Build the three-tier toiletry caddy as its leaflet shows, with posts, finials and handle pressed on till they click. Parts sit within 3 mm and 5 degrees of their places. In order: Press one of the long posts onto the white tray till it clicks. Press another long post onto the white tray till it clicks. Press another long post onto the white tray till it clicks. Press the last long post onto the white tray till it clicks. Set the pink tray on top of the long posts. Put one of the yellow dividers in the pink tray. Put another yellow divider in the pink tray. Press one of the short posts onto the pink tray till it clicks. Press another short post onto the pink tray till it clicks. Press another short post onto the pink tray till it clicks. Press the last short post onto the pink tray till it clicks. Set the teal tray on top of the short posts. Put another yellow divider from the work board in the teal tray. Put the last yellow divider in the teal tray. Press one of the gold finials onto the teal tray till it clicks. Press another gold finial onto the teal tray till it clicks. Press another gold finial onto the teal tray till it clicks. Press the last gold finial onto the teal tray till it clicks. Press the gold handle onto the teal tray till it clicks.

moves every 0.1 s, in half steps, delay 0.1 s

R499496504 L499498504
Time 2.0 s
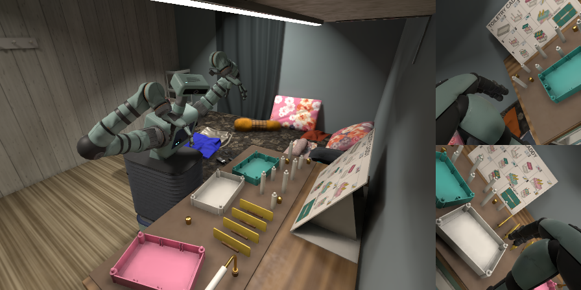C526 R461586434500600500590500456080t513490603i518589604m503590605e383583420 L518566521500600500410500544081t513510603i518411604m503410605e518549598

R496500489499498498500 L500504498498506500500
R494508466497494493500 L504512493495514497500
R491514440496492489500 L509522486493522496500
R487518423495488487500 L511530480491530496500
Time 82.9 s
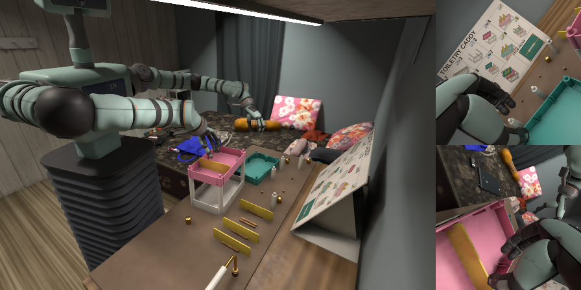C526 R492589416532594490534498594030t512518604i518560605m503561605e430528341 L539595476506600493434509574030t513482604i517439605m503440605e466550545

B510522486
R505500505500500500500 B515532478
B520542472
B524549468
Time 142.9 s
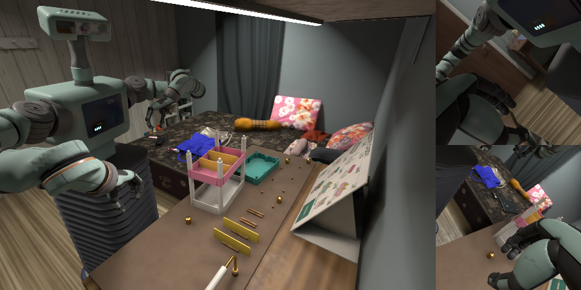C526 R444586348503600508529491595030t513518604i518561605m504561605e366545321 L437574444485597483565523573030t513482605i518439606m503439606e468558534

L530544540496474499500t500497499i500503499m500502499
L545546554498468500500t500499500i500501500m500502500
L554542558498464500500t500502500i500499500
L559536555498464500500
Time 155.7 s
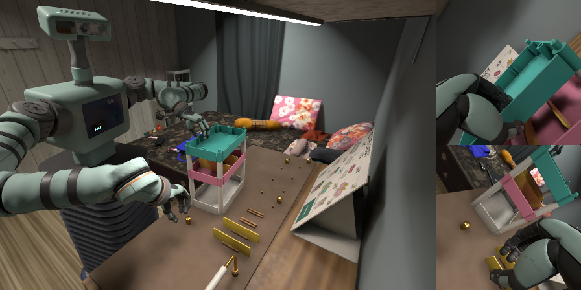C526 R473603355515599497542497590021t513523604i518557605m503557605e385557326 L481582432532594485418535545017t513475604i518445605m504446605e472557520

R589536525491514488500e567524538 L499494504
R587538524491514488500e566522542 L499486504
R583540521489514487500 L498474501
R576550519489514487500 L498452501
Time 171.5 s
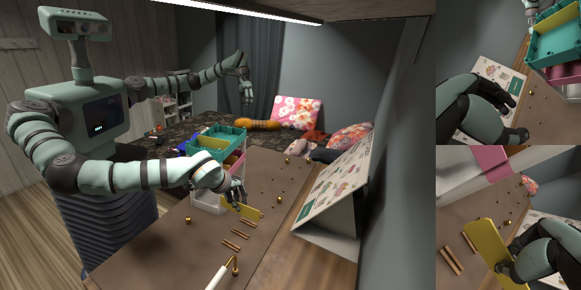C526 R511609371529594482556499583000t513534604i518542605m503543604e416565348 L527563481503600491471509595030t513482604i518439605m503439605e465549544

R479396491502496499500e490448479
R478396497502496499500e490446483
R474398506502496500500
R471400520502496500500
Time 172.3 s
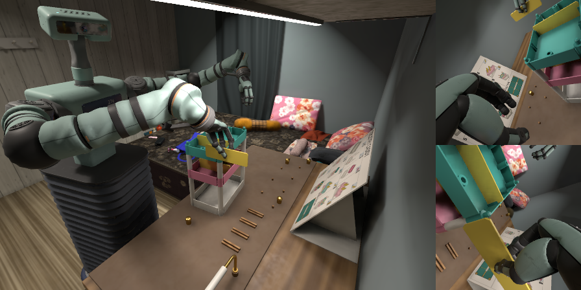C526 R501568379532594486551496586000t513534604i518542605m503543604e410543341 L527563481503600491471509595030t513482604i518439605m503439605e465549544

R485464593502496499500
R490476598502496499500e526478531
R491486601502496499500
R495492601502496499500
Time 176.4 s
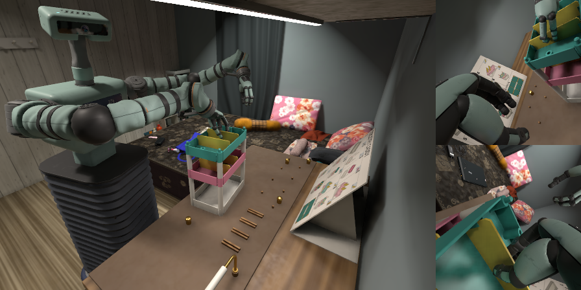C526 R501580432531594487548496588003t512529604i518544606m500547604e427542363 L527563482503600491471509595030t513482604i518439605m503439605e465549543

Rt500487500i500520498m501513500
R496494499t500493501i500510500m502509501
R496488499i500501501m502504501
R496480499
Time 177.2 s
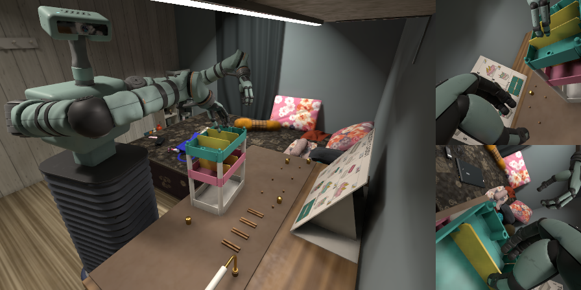C526 R500570431531594488548496588031t513517605i518561605m503561606e426537363 L527563482503600491471509595030t513482604i518439605m503439605e465549544

R452460421504508509500
R447480410504506509500
R443496407506506510500
R443508409506508510500
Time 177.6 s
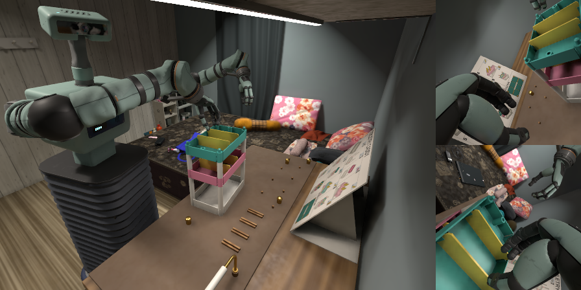C526 R490564414525596490552496585031t513517605i518561605m504561606e417533350 L527563481503600491471509595030t513482604i518439605m503439605e465549543

R444524413504508509500
R445538418504508509500
R449554427504506511500e441524454
R455570438504506511500e449526464
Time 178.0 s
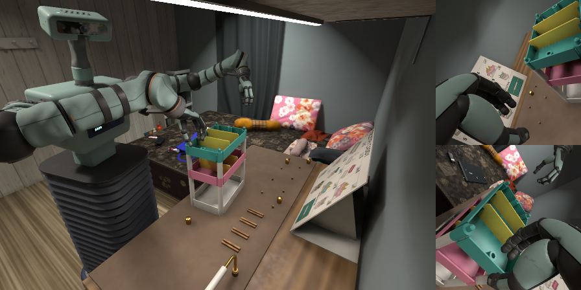C526 R478570395519598492557496582031t513517605i518561605m504561606e403537336 L527563482503600491471509595030t513482604i518439605m503439605e465549544

R462584452506508510500
R471594467506508510500
R480598479504506509500
R486600489504506509500
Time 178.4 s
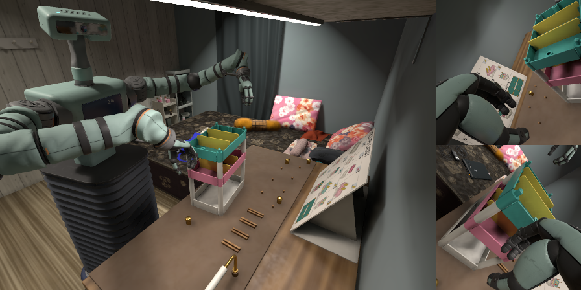C526 R471590386511599495562497578031t513517605i518561605m504561606e393544329 L527563481503600491471509595030t513482604i518439605m503439605e465549543

R491602496504508509500
R494602499504508509500
R498602501504506509500
R497596503504506507500
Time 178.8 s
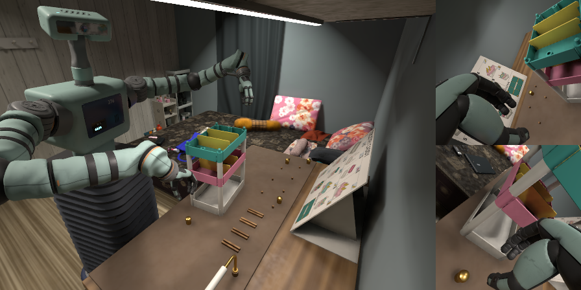C526 R470613385504600498566499575031t513517605i518561605m504561606e393556329 L527563481503600491471509595030t513482604i518439605m503439605e465549543

R498580501503506505500
R498558501
R498530501
hold
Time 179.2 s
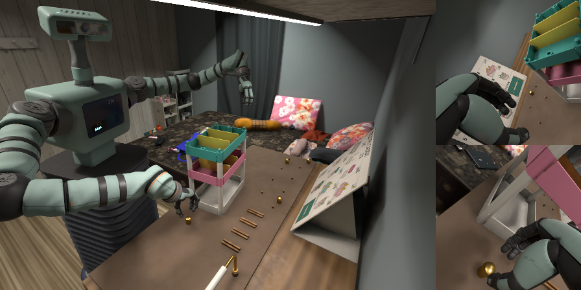C526 R469629385500600500568500573031t513517605i518561605m504561606e394566331 L527563481503600491471509595030t513482604i518439605m503439605e465549543

hold
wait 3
R500496502
hold
hold
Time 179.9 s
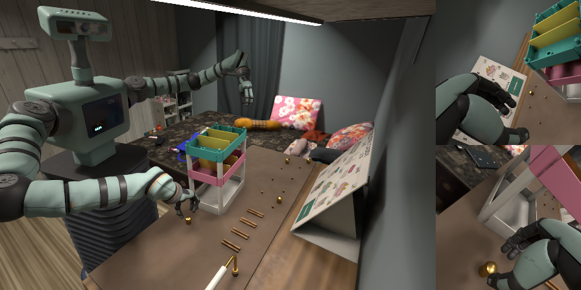C526 R470630386500600500568500573031t513517605i518561605m504561606e394567331 L527563481503600491471509595030t513482604i518439605m503439605e465549543

hold
R498510500t500506500i500494500m500494500
R497522497
R496524499t500506500i500494500m500494500
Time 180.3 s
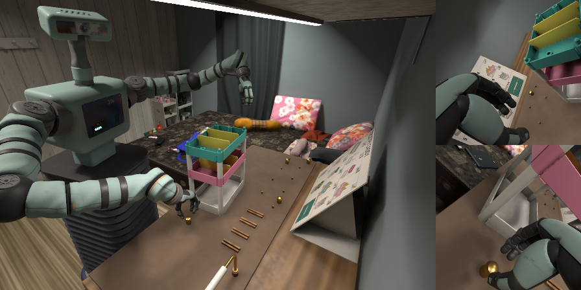C526 R470632386500600500568500573025t513520605i518558606m504558606e394568332 L527563481503600491471509595030t513482604i518439605m503439605e465549543

R498520500500500500500t500505500i500494500m500494500
R498510500t500504500i500494500m500494500
R498502501t500505500i500494500m500494500
Rt500503499i500497499m500498499
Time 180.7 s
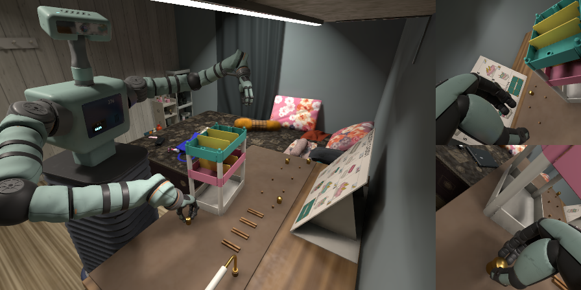C526 R470635385500600500568500573014t513525605i518552606m504552606e394570332 L527563481503600491471509595030t513482604i518439605m503439605e465549543

Rt501510497i500495498m500497498
Rt501516494i499491496m500496497
Rt502517494i499490496m500495497
Rt501517494i499490496m500494497
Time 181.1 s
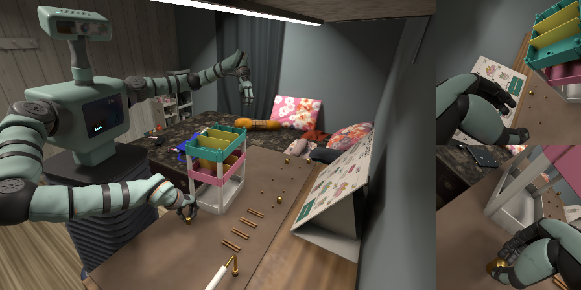C526 R470636386500600500568500573012t513527604i517551605m503551605e394570332 L527563481503600491471509595030t513482604i518439605m503439605e465549543

hold
R498498500t501511497i500493498m501495499
Re506494501
hold
Rt501513496i500492497m500495498
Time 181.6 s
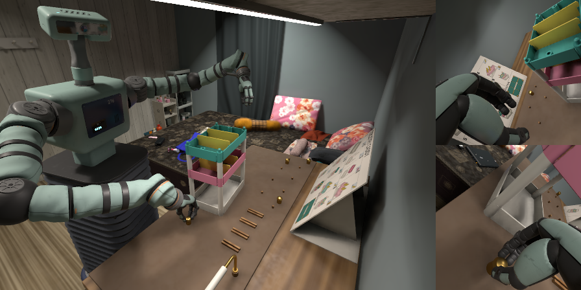C526 R470635385500600500568500573012t513526604i518551605m503551606e395570332 L527563481503600491471509595030t513482604i518439605m503439605e465549543

Rt501514495i499491497
Rt501516495i499490497m500494498
R498496500t501517494m500494497
R498478500
R498454500500498500500i500489496
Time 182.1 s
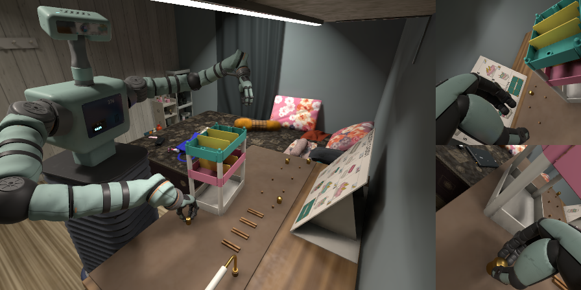C526 R470635385500600500568500573011t513527604i518551605m503551606e395569332 L527563482503600491471509595030t513482604i518439605m503439605e465549543

R498430501500496500500
R498410501500492500500
R497400503500490500500
R499396506502490500500
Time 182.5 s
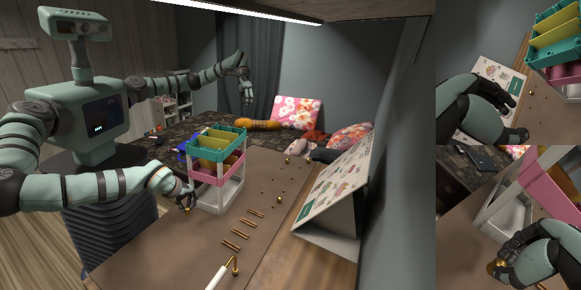C526 R470622385500600500566500575011t512527604i519550605m503551605e394562330 L527563481503600491471509595030t513482604i518439605m503439605e465549543

R499396506501490502500
R498396510500490502500
R499396514500492500500
R499396520500492500500
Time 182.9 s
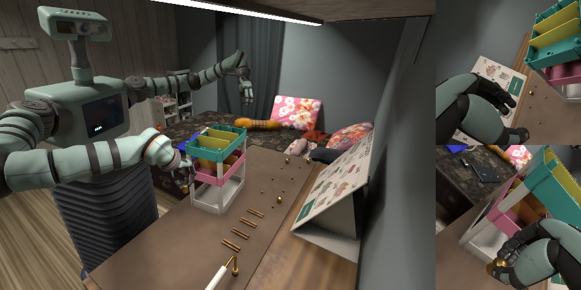C526 R470599387500600500560500580011t512527604i519550605m503551605e395551330 L527563481503600491471509595030t513482604i518439605m503439605e465549543

R500400529500490500500
R500402535500490500500
R500408545500490500500e531454526
R502416556502490500500t503516495e534454530
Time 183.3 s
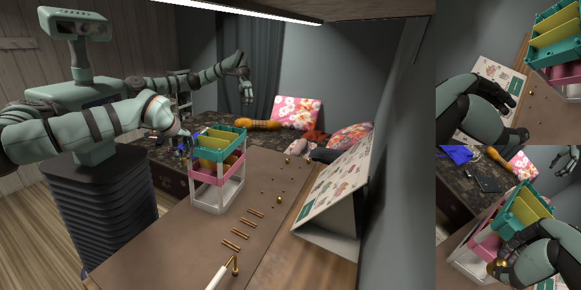C526 R470575394500600500554500584011t512527604i519550605m503551605e400538334 L527563481503600491471509595030t513482604i518439605m503439605e465549543

R501438566502492500500
R501462566500492500500
R500494545
R499518520t501511496i498493497m501495498
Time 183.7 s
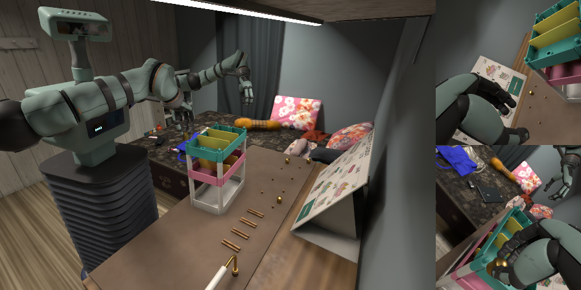C526 R471564408500600500548501588011t513527604i519550605m503551605e407532340 L527563482503600491471509595030t513482604i518439605m503439605e465549543

R497518503502498499500
Ri499492497
R497498497500500500500t501512497
hold
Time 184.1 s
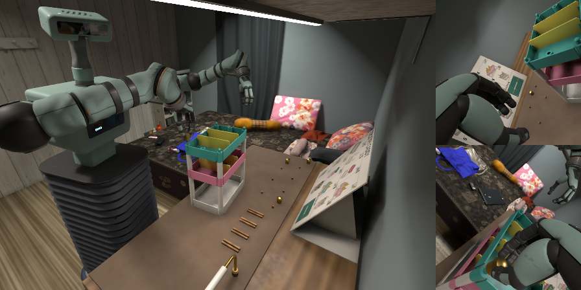C526 R471567409500600500547500588012t513526604i517551605m503551605e407534340 L527563481503600491471509595030t513482604i518439605m503439605e465549543

hold
R498500501
R498504501
R498510500
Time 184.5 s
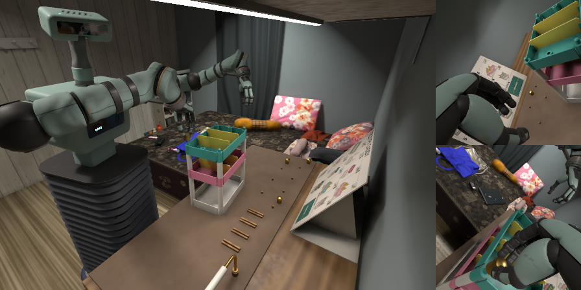C526 R471567409500600500547500588012t513526605i518551605m503551605e408534340 L527563482503600491471509595030t513482604i518439605m503439605e465549543

R499514498
R498508500
Rt502513496
R496498499
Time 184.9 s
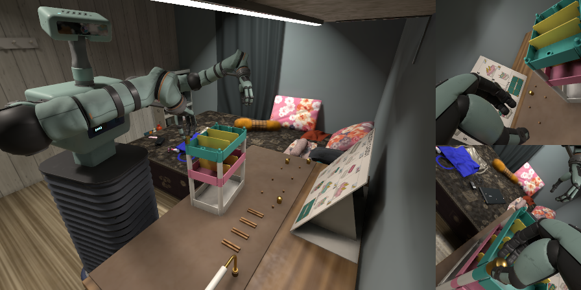C526 R471570409500600500547500588012t513526605i518551605m503551605e408535340 L527563481503600491471509595030t513482604i518439605m503439605e465549543

hold
hold
hold
hold
R496498499
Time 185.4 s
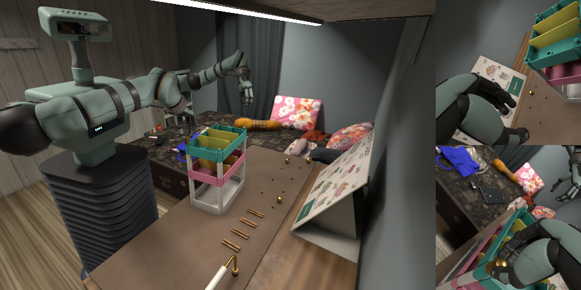C526 R471570409500600500547500588011t513527605i518551605m503551605e408536340 L527563482503600491471509595030t513482604i518439605m503439605e465549543

hold
hold
R498506500t501516495i499490497m501494498
R498514500t501519493i499488496m501493497
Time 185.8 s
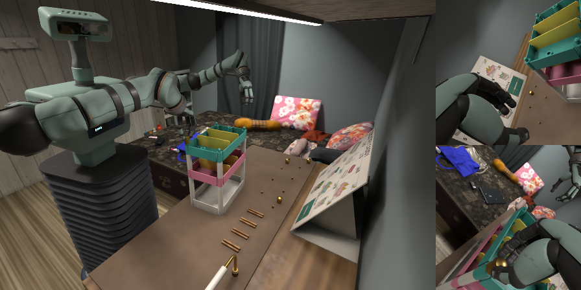C526 R471570409500600500547500588011t513527605i518551605m503551605e408536340 L527563482503600491471509595030t513482604i518439605m503439605e465549543

R496518499
R498524500t502522491i499486494m500492496
R499524498t502524490i499485493
Ri499485494
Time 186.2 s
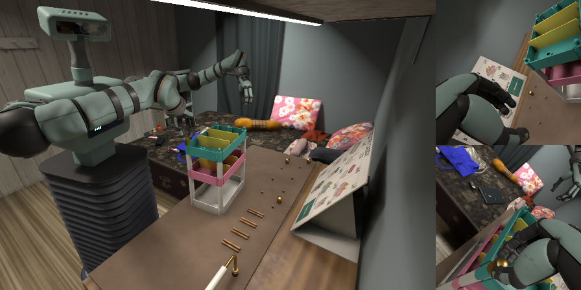C526 R471571410500600500548499588011t513526604i518550605m504551605e408537340 L527562482503600491471509595030t513482604i518439605m503439605e465549543

Rt503524490
hold
R499518498t502518494i498489496m500494498
R499510498t501506499i499496499m500498500
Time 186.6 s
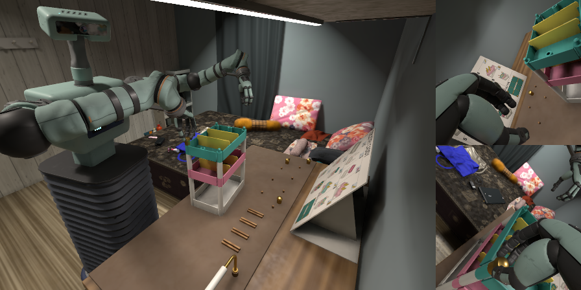C526 R471572409500600501548499588011t513527604i519550605m503551605e408537340 L527563482503600491471509595030t513482604i518439605m503439605e465549543

R499502498t500499500i500501500m500501500
R499500498t500499500i500501500
R498496500t500498500i500502500m500502500
R496496499t500498500i500502500m500503500
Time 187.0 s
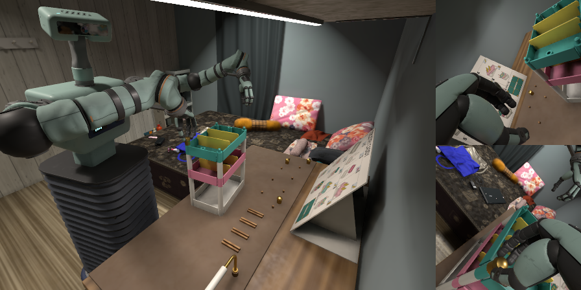C526 R471571409500600500547500588014t513525604i519551605m503552605e408537340 L527563482502600491471509595030t513482604i518439605m503439605e465549543

R496496499t500495500i500506500m500506500
Rt500493500i499509500m500507500
Rt500495500i499507500
R496490499t500498500
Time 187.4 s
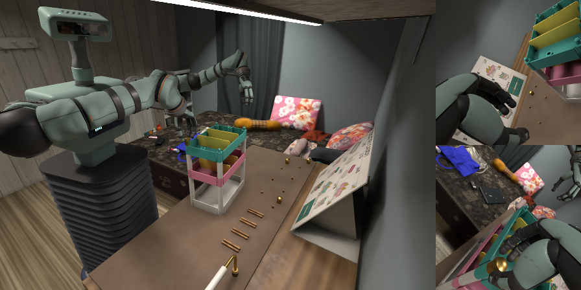C526 R471571409500600500547500588027t513519604i519559605m503558605e408536340 L527563482503600491471509595030t513482604i518439605m503439605e465549543

R496480499m501502500
R498460500
R498442500
R496442499
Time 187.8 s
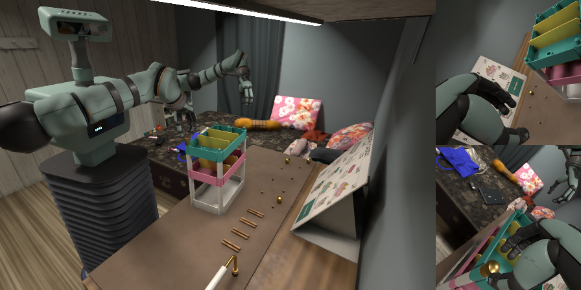C526 R471565409500600500547500588030t513518604i518561605m504561605e408534340 L527563481503600491471509595030t513482604i518439605m503439605e465549544

R496456499
R498476500
hold
hold
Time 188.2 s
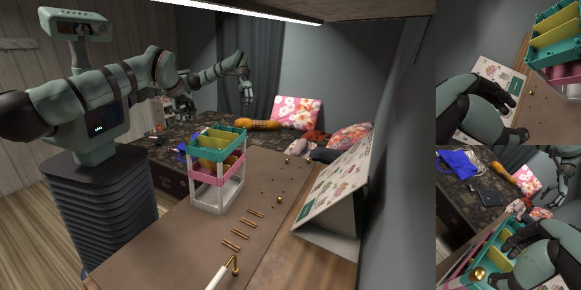C526 R471558409500600500547500588030t513518604i518561605m504561605e408530342 L527563482503600491471509595030t513482604i518439605m503439605e465549543

hold
R496498499 B501502499
B505509495
B510519489
B516528483
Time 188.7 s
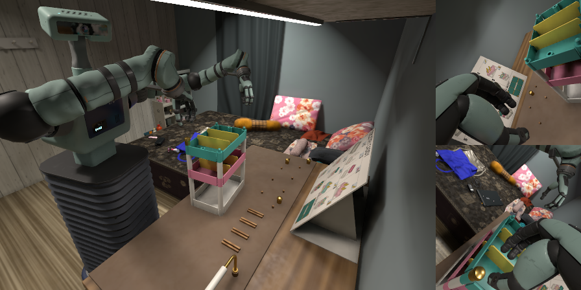C526 R471557409500600500548500588030t513518604i518561605m504561605e408530343 L528562481503600492472509596030t513482604i518439605m503439605e467549544

B521537478
B525544474
B528550471
B531554469
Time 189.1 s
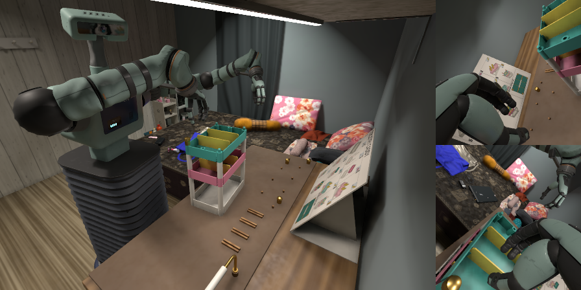C526 R482558414500600500554500584030t513518604i518561605m504561605e415530352 L543563482502600491478509597030t513482604i518439605m503439605e485549548

B532556467
B533556467
B532555467
B530553469
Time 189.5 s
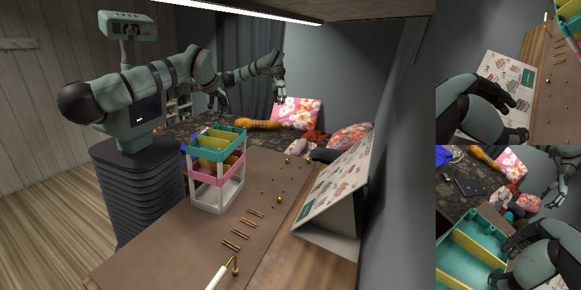C526 R501558422500600500563500578030t513518604i518561605m504561605e428530368 L569563483501600491489509599030t513482604i518439605m503439605e523549555

B527548472
B524541476
B520534480
B514526485
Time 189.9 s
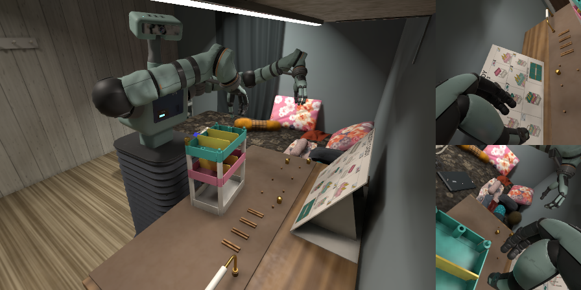C526 R515558425499600500568500573030t513518604i518561605m504561605e435530375 L587563481500600491496509600030t513482604i518439605m503439605e542549556

B508516491
B504506496
hold
hold
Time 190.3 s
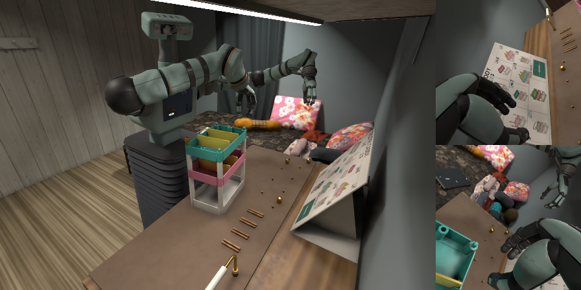C526 R520558426499600500571500571030t513518604i518561605m504561605e439530379 L595563480500600491500509600030t513482604i518439605m503439605e552549557

hold
hold
hold
hold
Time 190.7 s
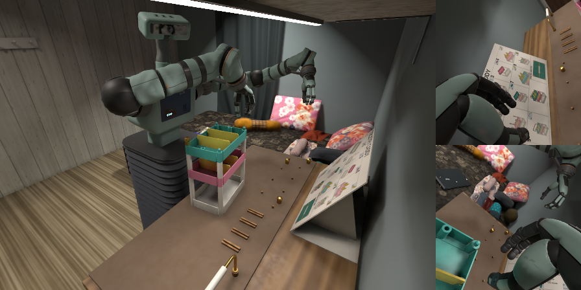C526 R519558426500600500570500571030t513518604i518561605m504561605e440530379 L594563479500600491500509600030t513482604i518439605m503439605e551549556

hold
hold
hold
R495494470500504498500 L492522500502494500500
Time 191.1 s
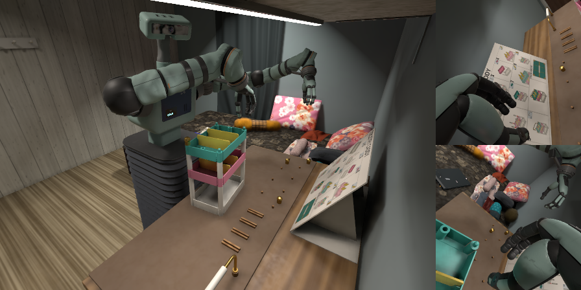C526 R520558426500600500570500571030t513518604i518561605m504561605e440530379 L594563479500600491500509600030t513482604i518439605m503439605e551549556

R493492441500510498500 L489552502502486500500
R488490417500514498500 L483574502502480500500
R481488403500518498500 L479588503504478501500
R472488397503520497500 L476594505504476501500
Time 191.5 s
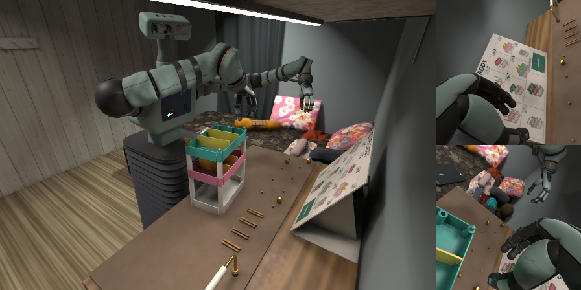C526 R519557414501600501575499566030t513518604i518561605m504561605e434531377 L592573479500600493490507599030t513482604i518439605m503439605e550554561

R464486399503518497500 L474594504504476501500
R455486403500518498500 L474594504504476501500
R445488407500518498500 L474594506504476501500
R438488414501518496500e434496493 L474596506504476501500
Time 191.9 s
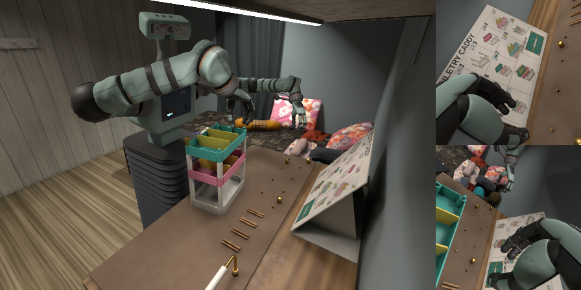C526 R511554392503600502584496555030t513518604i518561605m504561605e422532373 L587595480501600496472504596030t513482604i518439605m503439605e547561569

R428488420500518498500 L476596505504476501500
R421488426500518498500 L483594504504476501500
R417490434500518498500 L489592504504478501500
R415490439500518498500 L494574501502484500500
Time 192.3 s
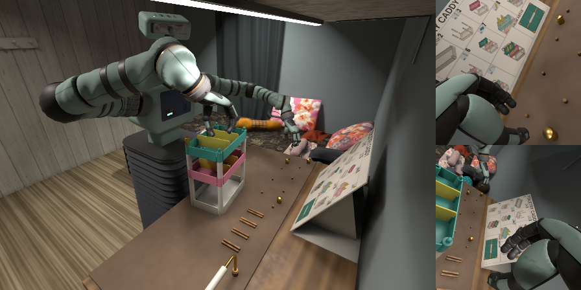C526 R497552374506600503590493543030t513518604i518561605m504561605e405531372 L583617481500600499455501589030t513482604i518439605m503439605e545570571

R416488448500518498500 L496554501500490500500
R431488461500514498500 L498528501
R452490477500508500500
R474494490500504500500
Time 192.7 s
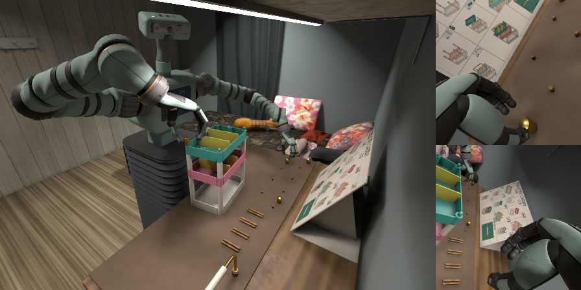C526 R479550362509600502595491531030t513518604i518561605m504561605e389530375 L582630481500600500447500585030t513482604i518439605m503439605e543576570

R492498498500502500500 L500498502
hold
hold
hold
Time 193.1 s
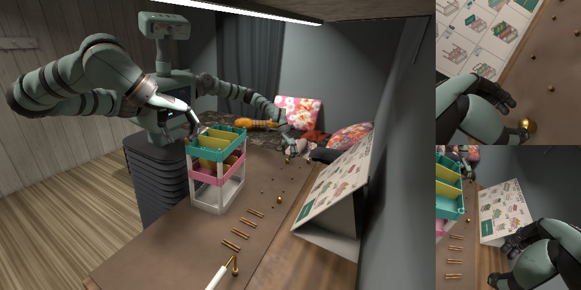C526 R476550360509600502595491529030t513518604i518561605m504561605e386529376 L582630481500600500447500585030t513482604i518439605m503439605e543577570

hold
R499496504
R499496504 L500496502
hold
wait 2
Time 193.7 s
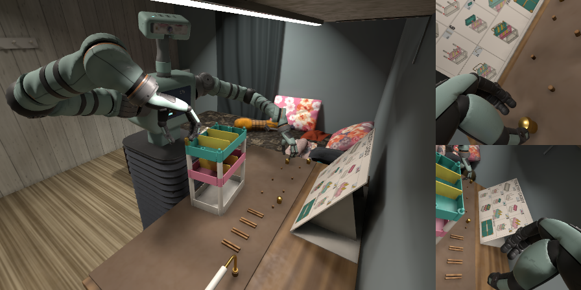C526 R477550360509600502595491529030t513518604i518561605m504561605e386529376 L582630481500600500447500585030t513482604i518439605m503439605e543576570

L500510502t500496500i500505500m500504500
L501524502
L501526502t500496500i500505500m500504500
L500520502t500496500i500505500m500504500
